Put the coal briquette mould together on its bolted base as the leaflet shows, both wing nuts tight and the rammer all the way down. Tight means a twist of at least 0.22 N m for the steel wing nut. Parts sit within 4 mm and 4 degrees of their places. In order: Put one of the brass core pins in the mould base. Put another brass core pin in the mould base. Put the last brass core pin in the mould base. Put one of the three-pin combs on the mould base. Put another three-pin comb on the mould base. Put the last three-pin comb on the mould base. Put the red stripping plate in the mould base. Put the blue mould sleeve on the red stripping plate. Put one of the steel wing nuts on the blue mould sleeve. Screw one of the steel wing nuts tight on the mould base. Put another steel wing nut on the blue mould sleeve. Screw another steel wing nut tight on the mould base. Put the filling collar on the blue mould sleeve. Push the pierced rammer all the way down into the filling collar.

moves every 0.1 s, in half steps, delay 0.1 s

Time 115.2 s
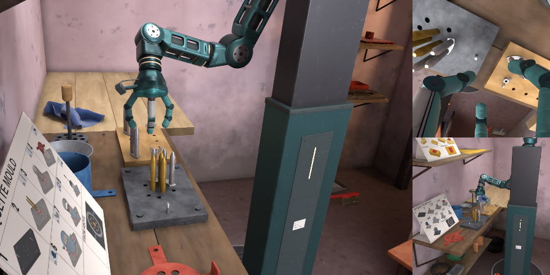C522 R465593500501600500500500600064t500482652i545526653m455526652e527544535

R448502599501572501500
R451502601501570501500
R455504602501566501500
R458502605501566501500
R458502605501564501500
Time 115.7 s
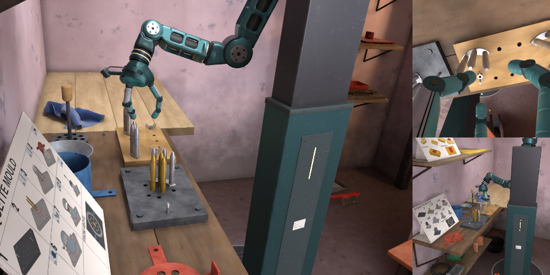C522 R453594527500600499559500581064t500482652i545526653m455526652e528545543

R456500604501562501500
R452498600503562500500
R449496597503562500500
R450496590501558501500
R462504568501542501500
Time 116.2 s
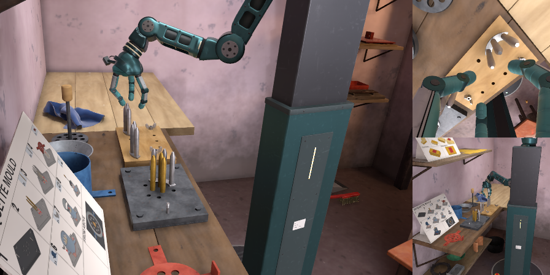C522 R441593552500600499593500538064t500482652i545526653m455526652e523543549

R475510545501528501500
R490508520
R497502506501504501500
hold
hold
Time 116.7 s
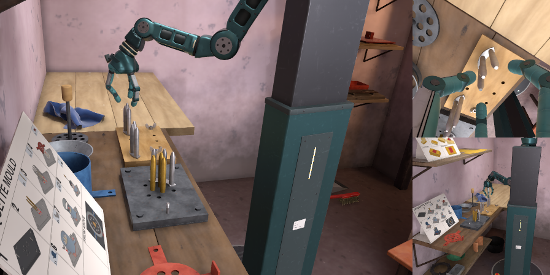C522 R438595556500600500595500530064t500482652i545526653m455526652e520541551

R500518497503498500500t500502500i498499500m502499500
R499534499t500504500i496498500m504498500
R499540499t500504500m504498500
R499536499t500504500i496497500m504498500
R500526497t500504500i496497500m504497500
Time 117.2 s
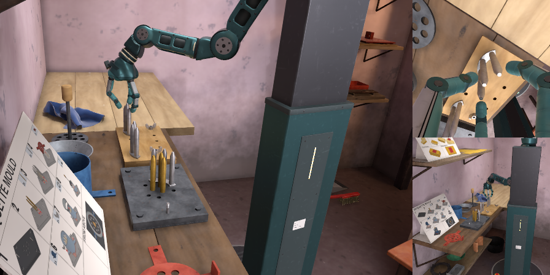C522 R438602556500600501595500530056t500487652i541524653m459524653e520541550

R500514500t500504500i496497500m504497500
R500506500t500504500i495497500m504497500
Rt500504500i500500499m504497500
Rt500505500i501500500m500500499
Rt500504498i493496499m506496499
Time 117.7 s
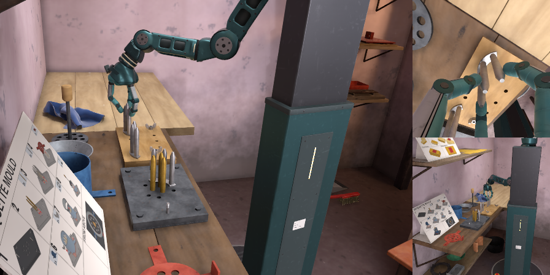C522 R438604556500600501595500531048t500493653i539522653m462522652e520541550

Rt500510493i481489495m517490495
Rt500514490i476486492m523487493
R500494500
R501468499500498500500t500513492i476487492m523487493
R505442491500494500500t500514491i475486491m525487492
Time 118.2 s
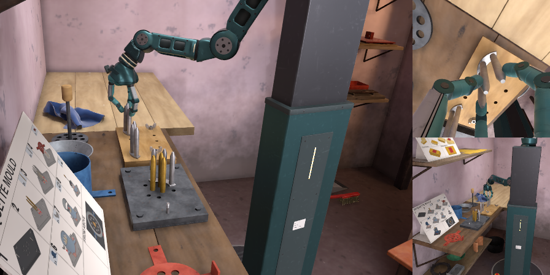C522 R438600556500600501595500532044t500494651i537521652m463521652e520542550

R522430464500482500500t500516490i472484489m527485490
R545434436500468500500t500517489i469483488m530484489
R559440418500456500500i469483488m530484489
R564448415499452499500i469483488m530484489
R566454414500452497500i469483488m530484489
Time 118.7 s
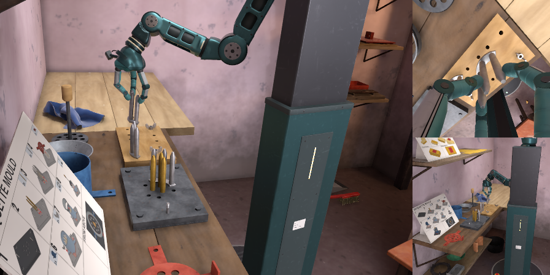C522 R449586540499600501582500557043t500495650i537521652m463521652e528545546

R567456415500452497500i469483488m530484489
R569456419499452499500i469483488m530484489
R571454419499452499500i469483488m530484489
R574454419499452499500i469483488m530484489
R574456419500452497500i469483488m531484489
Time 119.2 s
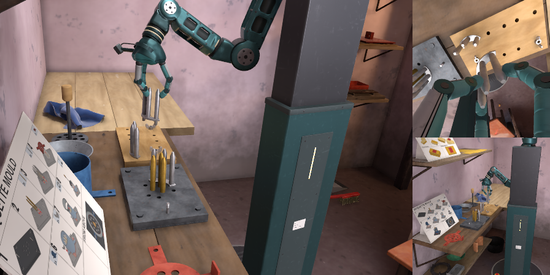C522 R467575518499600501551500586043t500495650i537521652m463521652e535547541

R576462417500450497500i469483488m531484489
R577468416499450499500i469483488m531485489
R576474415499450499500t500516490i468483488m531485488
R574478413500448497500i468483488m531485488
R574482410499448499500i468484488m531485488
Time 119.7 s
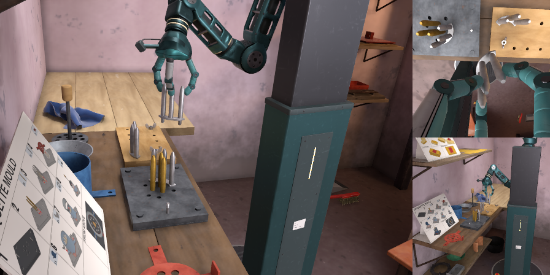C522 R487568496499600501508499600043t500495650i537521652m463521652e538547536

R571486408499446499500i468484488m531485488
R558492401499440499500i468484488m531485488
R541496393499434499500i468484488m531485488
R504502392499432499500i468484488m531485488
R471512398499434499500i468484487m531485488
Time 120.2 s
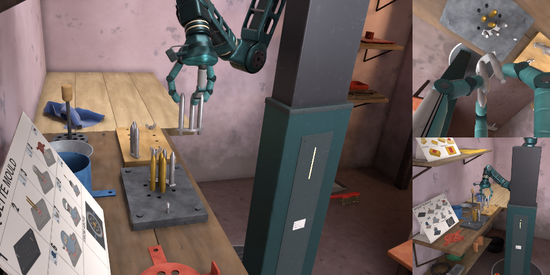C522 R498567468499600500449499586043t500495650i537521652m463521652e533544523

R451532414499444499500i468484487m531485488
R452552434499456499500i468484487m531485488
R466568460497470500500i468484488m531486488
R481576480499484501500i468484488m531486488
R491578492499494501500i468484488m531486488
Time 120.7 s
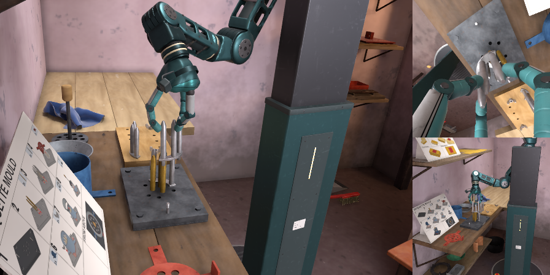C522 R489581456500600500426500568043t500495650i537521652m463521652e523536512

R497578497t500516491i468484488m532486488
R500570500i468484488m532486488
R499554501i468484488m532486488
R499530501i468485487m532486488
Ri468485487m532486488
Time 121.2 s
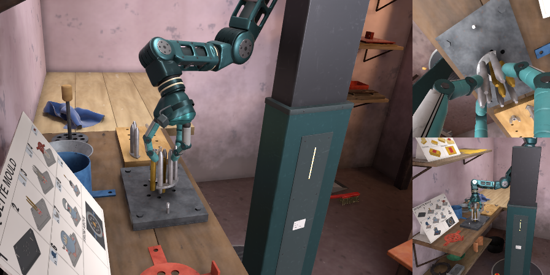C522 R488598455500600500426500567044t500494651i537521652m463521652e524537513

Ri468485488m532486488
Ri468485488m532486488
Ri468485487m532486488
Ri468485487m532487488
R501496499503500503500i468485488m532487488
R501496496506502503500i468485488m532487488
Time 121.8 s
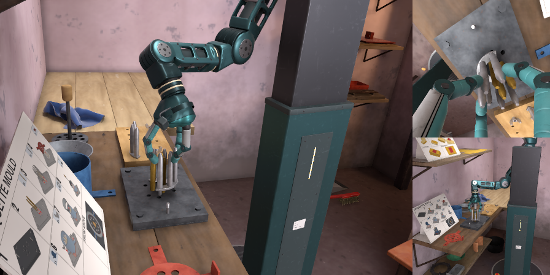C522 R488598455499600500426499567044t500494651i537521652m463521652e524537513

R501496496506502503500i468485488m532487488
R500498500503502503500i468485488m532487488
R501498501i468485488m532487488
Rt500515491i468485488m532487488
Ri468485488m532487488
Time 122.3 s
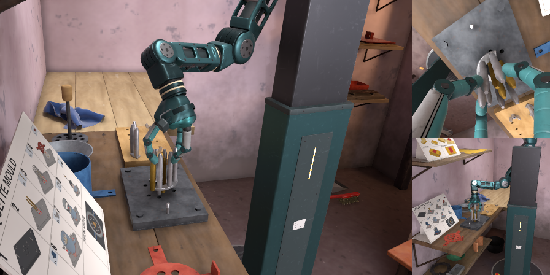C522 R488598455498600503427496568044t500494651i537521652m463521652e524536512

R500500500i467485488m532487488
R500504500i467485488m532487488
R499506501i467485488m532487488
R500506503i467485487m532487488
R500506503i467485487m533487488
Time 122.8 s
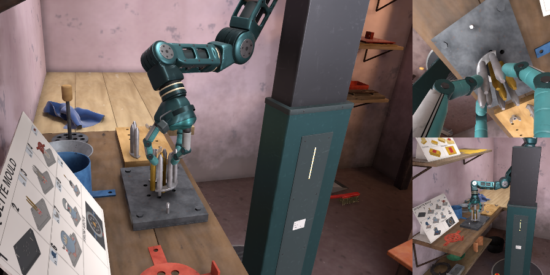C522 R488599455498600503427496568044t500494651i536521652m463521652e524536512

R501508501i467485487m533487488
R500508500i467485487m533487487
R500508500i467485487m533487487
R500506500i467485487m533487487
R500506500i467485487m533487487
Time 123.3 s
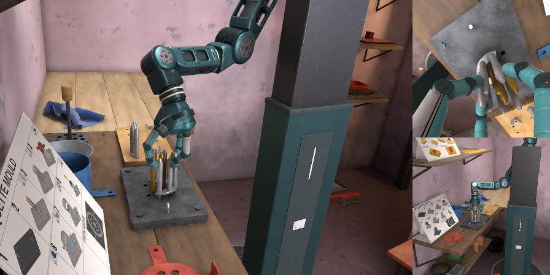C522 R488602455498600503427496568044t500494651i536521652m463521652e524536512

R500506500i467485487m533487487
R501508501i467485487m533487487
R500504500i467485487m533487487
Rt501514491i467485487m533487487
R500498500i467485487m533487487
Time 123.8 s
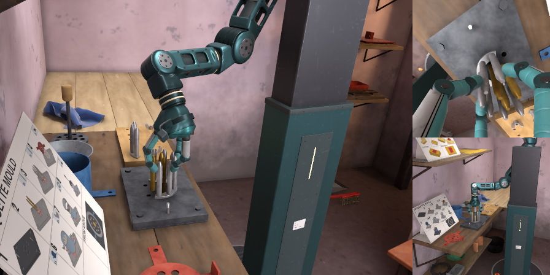C522 R488604455498600503427496568044t500494651i536521652m464521652e523536511

Ri467485487m533487487
Ri467485487m533488487
Rt500493499i511506500m489506500
Ri512507500m488507500
Rt500493498i513507500m487507500
R501502501t500491500i506504500m489506500
Rt500496501i498499500m495503500
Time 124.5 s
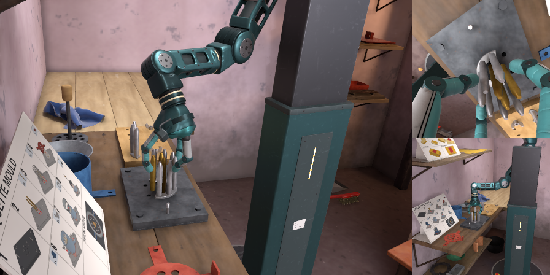C522 R488604455497600503427496568068t500485649i548528652m451528652e524536511

Rt500499502i495497500m503498500
Rt500500502m507496500
hold
Rt500499501m505497500
Rm506496500
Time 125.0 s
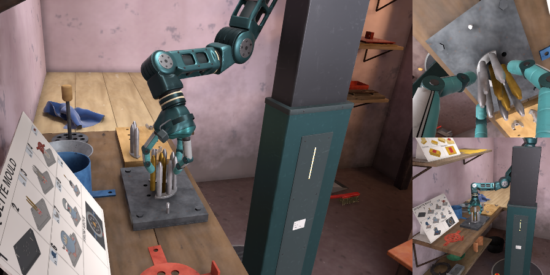C522 R488604455497600503427496568062t500483652i544525652m456525652e524536511

Rm503498500
Rm500500501
Rm498501500
R500490500
R500474500
R500466500
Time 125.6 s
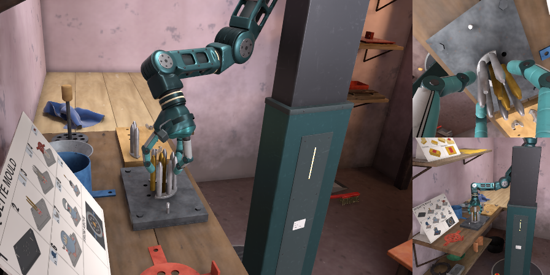C522 R488602455497600503427496568062t500482652i543525652m457525652e524536512

R500466500
R500476500
R500488500
hold
hold
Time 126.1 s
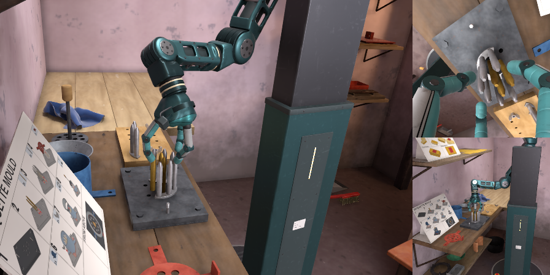C522 R488596455497600503427496568062t500482652i543525652m457525652e524536512

Ri502501500m498501500
hold
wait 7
R501488501
R501474501
R500472500
